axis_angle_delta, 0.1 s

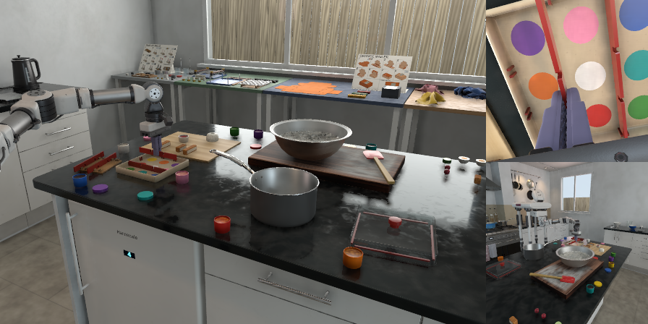R 865 1 57, 0 0 -100, -100 -1 0, 3. Base. Camera -189 -990 557, 80 48 -36, 51 -86 0

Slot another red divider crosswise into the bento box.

position: 0.0 0.0 -0.5; rotation: 0.92 0.27 -0.26 0.3; gripper: 0.0
